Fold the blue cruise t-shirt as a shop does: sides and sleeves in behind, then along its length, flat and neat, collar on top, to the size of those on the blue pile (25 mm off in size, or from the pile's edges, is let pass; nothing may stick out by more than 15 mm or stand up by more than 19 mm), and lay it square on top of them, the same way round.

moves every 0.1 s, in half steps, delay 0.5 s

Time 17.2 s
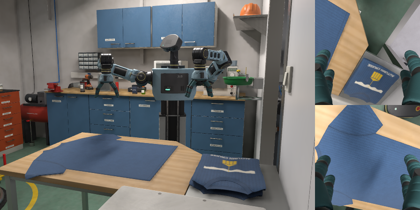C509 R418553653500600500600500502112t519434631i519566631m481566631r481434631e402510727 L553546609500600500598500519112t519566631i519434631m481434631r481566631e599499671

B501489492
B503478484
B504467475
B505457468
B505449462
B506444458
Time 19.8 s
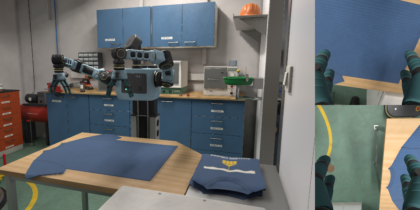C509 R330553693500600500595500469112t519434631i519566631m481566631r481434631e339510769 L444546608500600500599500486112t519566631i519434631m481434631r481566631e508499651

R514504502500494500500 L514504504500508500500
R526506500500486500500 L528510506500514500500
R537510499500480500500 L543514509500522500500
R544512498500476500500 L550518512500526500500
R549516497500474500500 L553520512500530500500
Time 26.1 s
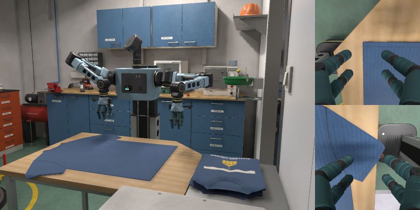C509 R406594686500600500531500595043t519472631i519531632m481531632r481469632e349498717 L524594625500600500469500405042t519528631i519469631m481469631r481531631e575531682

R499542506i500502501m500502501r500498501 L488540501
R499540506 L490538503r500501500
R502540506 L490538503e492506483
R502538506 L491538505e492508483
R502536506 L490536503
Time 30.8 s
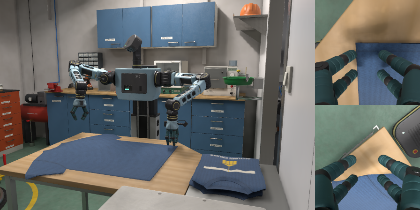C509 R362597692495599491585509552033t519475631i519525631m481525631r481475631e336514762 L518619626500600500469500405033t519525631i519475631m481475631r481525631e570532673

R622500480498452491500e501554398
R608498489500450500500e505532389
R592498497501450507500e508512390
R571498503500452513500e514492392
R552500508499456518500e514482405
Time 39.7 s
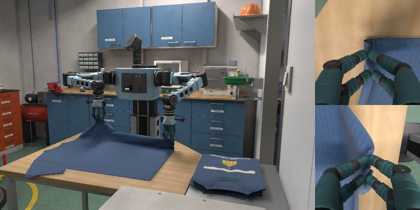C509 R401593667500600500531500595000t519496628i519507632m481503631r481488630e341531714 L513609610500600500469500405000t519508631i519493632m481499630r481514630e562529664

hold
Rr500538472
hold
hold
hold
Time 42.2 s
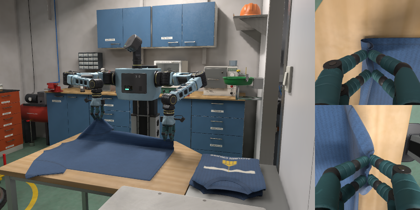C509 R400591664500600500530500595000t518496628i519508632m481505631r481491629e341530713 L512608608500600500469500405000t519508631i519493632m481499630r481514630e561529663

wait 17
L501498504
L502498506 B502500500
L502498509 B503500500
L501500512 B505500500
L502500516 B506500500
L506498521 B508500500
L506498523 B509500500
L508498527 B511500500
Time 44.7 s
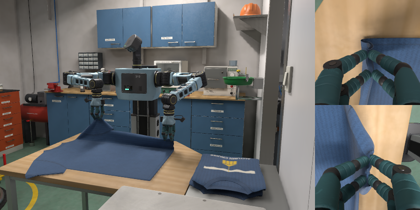C509 R400591664500600500531500595000t518496628i519508632m481505631r481492629e341530713 L512608608500600500469500405000t519508631i519493632m481499630r481514630e561529663

L508500529 B512500500
L509500531 B513500500
L509500534 B514500500
L511498537 B515500500
L511498540 B515500500
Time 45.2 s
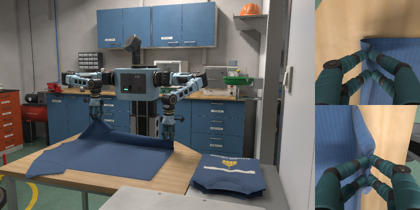C509 R398591660500600500531500595000t518496628i519508632m481505631r481492629e340530710 L512608608500600500469500405000t519508631i519493632m481499630r481514630e562529661

L512498541 B516500500
L512498541 B517500500
L513498543 B518500500
L513500543 B518500500
L513500546 B518500500
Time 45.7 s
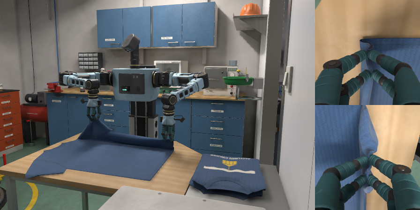C509 R396591653500600500531500595000t518496628i519508632m481505631r481492629e338530704 L512608607500600499469499405000t519508631i519493632m481499630r481514630e564530659

L513500546 B517500500
L513498546 B517499500
L512498544 B518499500
L512498544 B518500500
L511500540 B517500500
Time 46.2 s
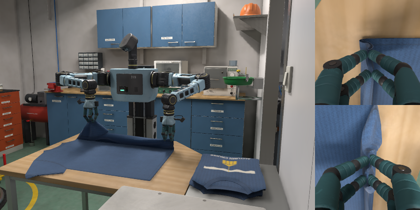C509 R394591645500600500531500595000t518496628i519508632m481505631r481492629e335530695 L512608607500600499469499405000t519508631i519493632m481499630r481514630e566532658

L514500540 B516500500
L512498541 B515500500
L511498540 B515500499
L510498535 B514500500
L508500532e506512531 B513500500
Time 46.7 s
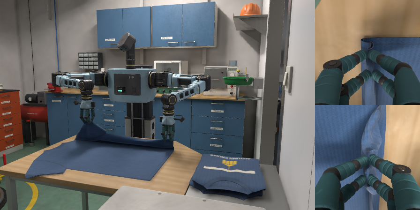C509 R390591636500600500531500595000t518496628i519508632m481505631r481492629e333530687 L512608608500600499469499405000t519508631i519493632m481499630r481514630e567534657

L508500529 B511500500
L507498528 B510500500
L507498525 B509500500
L506498521 B508500500
L505500516 B506500500
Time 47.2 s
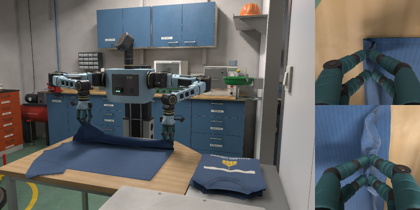C509 R388591629500600500531500595000t518496628i519508632m481505631r481492629e330530679 L512608608500600499469499405000t519508631i519493632m481499630r481514630e567535658

L503498513 B504500500
L501498512 B503500500
hold
hold
hold
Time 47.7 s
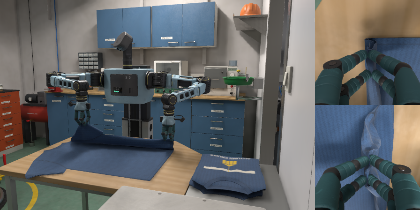C509 R387591625500600500531500595000t518496628i519508632m481505631r481492629e329530675 L512608608500600500469500405000t519508631i519493632m481499630r481514630e567537659

hold
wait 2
R498500501 L498498501
R497508492504500499500 L498500494504500499500
R495516484508500497500 L494502487508500497500
R492526473512500496500 L491504476512500496500
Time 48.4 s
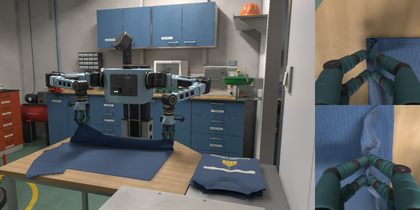C509 R386591624500600500531500595000t518496628i519508632m481505631r481492629e328530673 L512608608500600500469500405000t519508631i519493632m481499630r481514630e567537659

R488532466513500494500 L488504469513500494500
R486536463516500495500 L487504464516500495500
R485540461518500494500 L488504461518500494500
R486544460519500495500 L488508461519500495500
R486546460521500494500 L488512461521500494500
R486548463521500494500 L487516464521500494500
R487550467519500492500 L488520466522500493500
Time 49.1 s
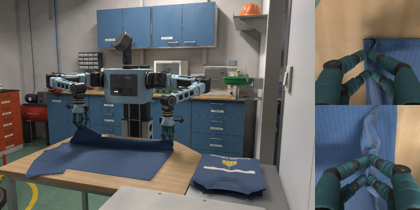C509 R385595620502600506531494595000t518496628i519508632m481505631r481492629e330532670 L511609605502600506469506405000t519508631i519493632m481499630r481514630e565536652

R491550472519500492500 L488522469519500492500
R491550476519500492500 L489524470519500492500
R492546481519500495500 L492524473518500494500
R492544483518500494500 L493526478518500494500
R494540487516500495500 L494524482516500495500
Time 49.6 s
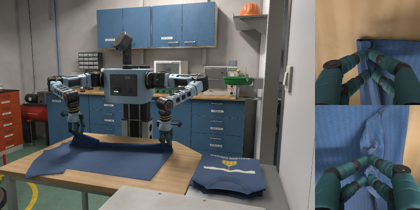C509 R383604612506598520530479593000t518496628i519508632m481505631r481492629e336537663 L509611597506598520470521407000t519508631i519493632m481499630r481514630e558532636

R496532488512500496500 L493520485513500494500
R496522495509500498500 L495512491e471498472
R497510500 Le480500485
L498500501500500500500
L500498503
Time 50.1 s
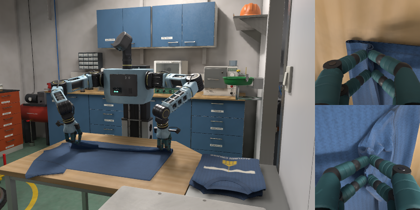C509 R381614607511593535529464589000t518495628i519508632m481505631r481492629e344543656 L507616591511593534471536411000t519508631i519492632m481499630r481514630e548532623

hold
hold
R498502497 L498500497
R497504492 L495502491
R494506487 L494504487
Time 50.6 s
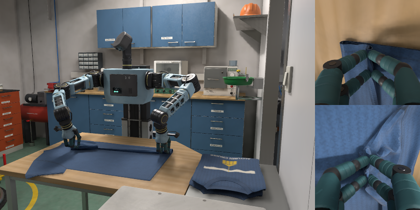C509 R380618605513590541528457586000t518495628i519507632m481505631r481492629e350546653 L506619589513591540472542414000t519508631i519492632m481499630r481514630e543532618

R493508485 L492506483
R493508485 L493506485
R494506487 L494506487
R495504491 L495502491
hold
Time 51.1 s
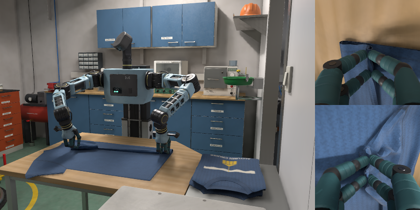C509 R380619604513591540528458586000t518495628i519507632m481505631r481492629e350547652 L506619588513591540472542414000t519508631i519492632m481499630r481514630e543532618

hold
hold
hold
R498496501497500500500 L498498501498500501500t500470480m500535468
R498496501496500501500t500516490i500466474m500469476r500527482 L498496501496500501500t500478486i500534475m500526478r500469481
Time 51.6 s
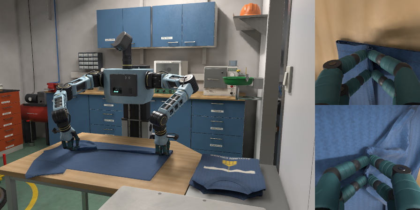C509 R379620601513590541528457586000t518495628i519507632m481505631r481492629e354548650 L505621585513591540472542414000t519508631i519492632m481499630r481514630e539533616

R497494500494500502500t500498499i500490491m500493493r500506496 L499496498494500502500t500497496i500510492m500503495r500488495
R499496498494500502500t500484503i500512498m500515500r500488502 L499494498494500502500t500513500i500488499m500481501r500506501
R498496497492500503500t500481504i500516499m500519500r500484503 L498494497494500502500t500516501i500484500m500478502r500510502
R498496497493500501500t500483503i500518501m500520501r500482504 L496494495494500502500t500516502i500481501m500477502r500513502
R496494495493500501500t500493501i500509501m500510501r500491502 L495496494491500502500t500507501i500490501m500489501r500507501
R495494494493500501500t500499500m500502500r500498500 L495496494t500501500i500497500m500497500
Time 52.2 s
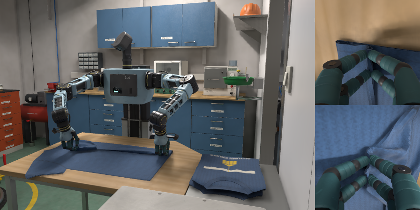C509 R379620601513591539528459587000t518495628i519508632m481505631r481492629e354547650 L505620584513591539472541413000t519508631i519492632m481499630r481514630e540533616

R497494492492500503500 L497494492491500502500
R497496492492500503500 L497494492i500501500
R497496492492500503500 L497494492492500503500t500499500m500501500
R497496492493500501500 L497494492494500502500
R495494491493500501500 L495494491492500503500
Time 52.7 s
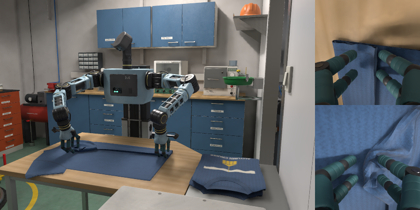C509 R379619599511593535529463589032t518475631i519524631m481525631r481476632e352546651 L504620583511593535471536411033t519525631i519476631m481475631r481523631e541533617

R495494491493500501500 L495494491493500501500
hold
hold
L498498501498500501500
hold
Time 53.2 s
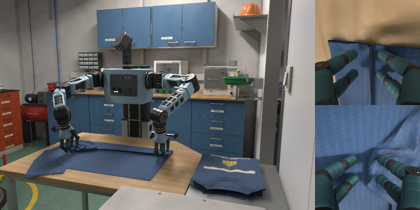C509 R378619597510595530529468590031t518476631i519524631m481523631r481477631e351545651 L503619581510595530470532410030t519523631i519477631m481476631r481523631e542532617

hold
hold
R500492503498500501500t500488500i500512500m500512500r500488500 L500490500497500500500t500512500i500488500m500488500r500512500
R498482504496500501500t500477500i500524500m500524500r500476500 L499480498496500501500t500524500i500476500m500477500r500524500
R498472504492500503500t500469500i500532500m500532500r500468500 L498470497494500502500t500532500i500468500m500468500r500532500
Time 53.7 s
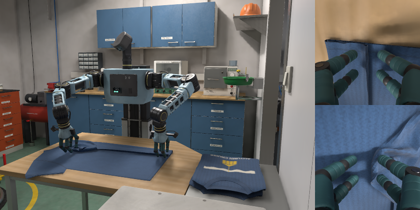C509 R377618596509596528529471591031t518476631i519524631m481523631r481477631e351545651 L503619580509596528470529409030t519523631i519477631m481476631r481523631e542532617

R497464505490500503500 L498464497491500502500
R497458505490500503500 L499458496490500503500
R493454508490500503500 L499452493490500503500
R490450510490500503500 L501448492490500503500
R484446512490500503500 L503444490488500504500
R476440519490500503500 L504440489488500504500e518482519
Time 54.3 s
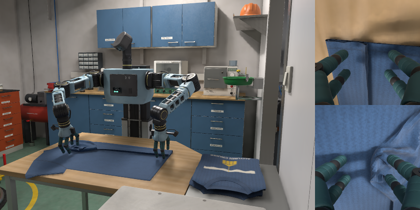C509 R377616596509596526530473592073t518455632i519543632m481543632r481457632e349544652 L503616579508596526470527408072t519546632i519457632m481457632r481543632e543531618

R470436523488500504500 L507434487488500504500e516482518
R461430531488500504500 L510428484488500504500e512480516
R454428536488500504500 L514426482487500503500
R444424542490500503500e452464558 L516424482488500501500
R439422545490500503500 L518422481490500503500
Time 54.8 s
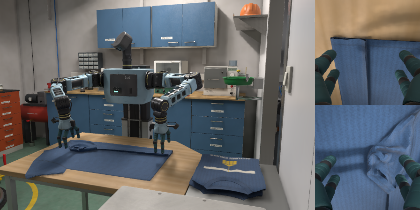C509 R376607597506598518530481593098t518443632i519557631m481557631r481443631e343538656 L503607577506598518470519407098t519557631i519443631m481443631r481557631e547529622

R434424549491500502500 L521422481490500503500
R433426550491500502500 L521424478490500503500
R434428549492500503500 L521428478491500502500
R437432547492500503500 L521434481491500502500
R444442542494500502500 L518442484493500501500
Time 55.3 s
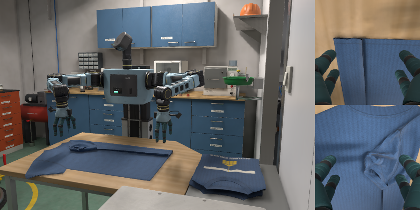C509 R368593602503600509531490595098t518443631i519557631m481557631r481443631e333532666 L505593573503600509469510405098t519558631i519443631m481443631r481557631e551525627

R452450536496500501500 L514450486493500501500
R467466526 L511466491496500501500
L505482496
hold
hold
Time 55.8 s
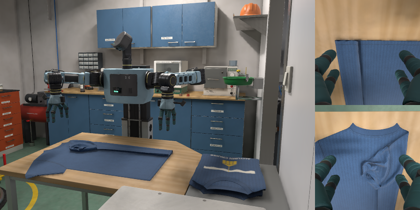C509 R355578611501600502531498595098t518443631i519557631m481557631r481443631e324526681 L509578568501600503469503405098t519558631i519443631m481443631r481557631e553523629

hold
hold
R514510502500498500500t500511500i500489500m500488500r500512500
R530524499
R546536497500494500500t500510500i500489500m500489500r500511500
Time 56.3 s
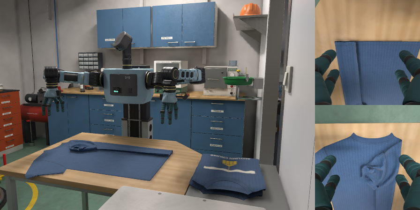C509 R349571616500600500531500595098t518443631i519557631m481557631r481443631e322525688 L511571566500600500469500405098t519558631i519443631m481443631r481557631e554522630

R556544497500494500500t500510500i500489500m500489500r500511500
R562548497500492500500t500511500i500489500m500488500r500512500
R566554497500494500500t500511500i500489500m500489500r500511500
R569558497499492498500t500511500i500489500m500488500r500512500
R570562496499492498500t500512500i500488500m500488500r500512500e518514461
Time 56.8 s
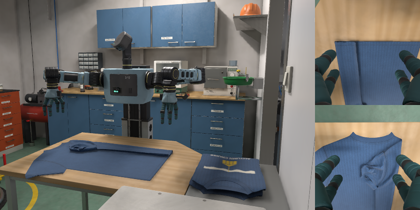C509 R350573616500600500530500595083t518451632i519550631m481549631r481451631e322525687 L511571566500600500469500405098t519558631i519443631m481443631r481557631e554522630

R570562496499492498500t500511500i500488500m500488500r500512500
R569562497499492498500t500506500i500494500m500494500r500506500
R566562497499492498500t500504500i500494500m500495500r500505500
R560562496498492501500t500506498i500492498m500492498r500508498
R553560496498492501500t500501500i500497500m500498500r500502500
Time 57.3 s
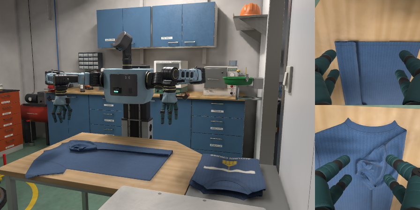C509 R363583614500600501526499597052t518467632i519535631m481534631r481466631e325528681 L511571566500600500469500405098t519558631i519443631m481443631r481557631e554522630

R546558497t500499500i500499500 L500498503
R537554499499494498500
R533552500499494498500
R524548499499494498500m500501500r500499500
R520546500
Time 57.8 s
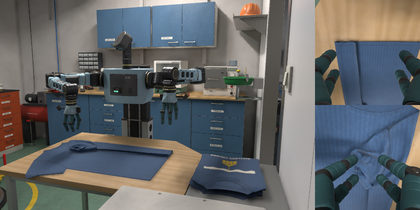C509 R377596613500600500520500598028t518479631i519523631m481522631r481478631e329532672 L511572566500600500469500405098t519558631i519443631m481443631r481557631e554522630

R514542499499496498500
R511538501
R508534501499496498500
R507532502
R504528502498496501500
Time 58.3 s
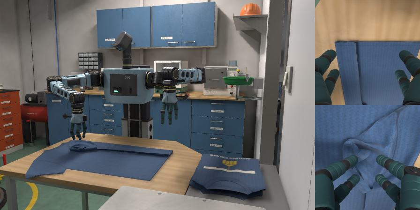C509 R385608612500600500516500599028t518478631i519522631m481521631r481479631e333537666 L511572566500600500469500405098t519558631i519443631m481443631r481557631e554522630

R503524500
R501516502
hold
hold
hold
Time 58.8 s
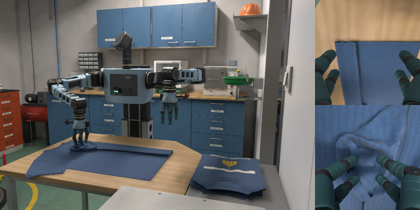C509 R387616611500600500513500599028t518478631i519522631m481522631r481478631e335541664 L511572566500600500469500405098t519558631i519443631m481443631r481557631e554522630

hold
R497504502
R495510504
R494514505
R494516505
hold
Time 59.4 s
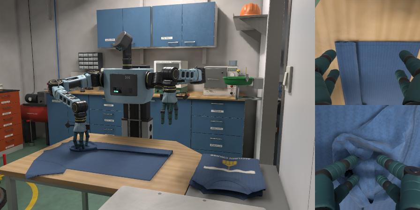C509 R388619611500600500512500599028t518478631i519522631m481522631r481478631e336542664 L511572566500600500469500405098t519558631i519443631m481443631r481557631e554522630

hold
R497502502
hold
hold
R498502504t500505500i500495500m500495500r500506500
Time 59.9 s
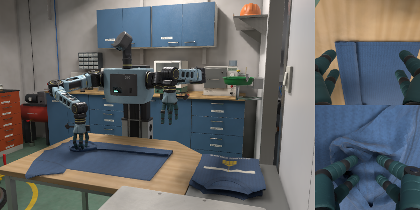C509 R387621612500600500512500599028t518478631i519522631m481522631r481478631e336543664 L511572566500600500469500405098t519558631i519443631m481443631r481557631e554522630

Re500494497
R499502506t500505500i500495500m500495500
R501502507t500506500i500495500m500494500r500506500
R501500507i500495500m500494500r500506500
R499502508t500506500i500495500m500494500r500506500
R499502508t500506500i500494500m500494500r500506500
Rt500506500i500494500m500494500r500506500
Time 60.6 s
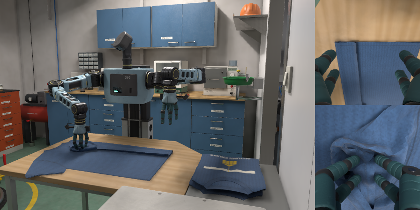C509 R387622612499600500512500599021t518481631i519518631m481518631r481482631e336543664 L511572566500600500469500405098t519558631i519443631m481443631r481557631e554522630

R501502507t500507499i500494499m500494499r500507499
Rt500507499i500494499m500494499r500507499
Rt500507499i500494499m500494499r500508499
Rt500501499i500494499m500494499r500503498
Ri500498499m500495499r500503498
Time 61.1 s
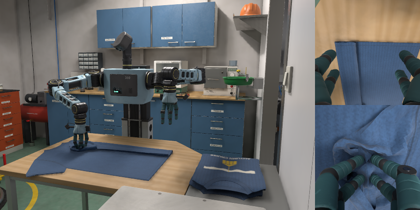C509 R387622612499600499512501599008t518488632i519512632m481511631r481488632e336542664 L511572566500600500469500405098t519558631i519443631m481443631r481557631e554522630

Rt500508497i500490496m500490496r500512495
Rt500513495i500484492m500484492r500520491
Rt500517493i500479489m500479488r500525488
hold
Rr500525487
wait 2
R498496501502498499500
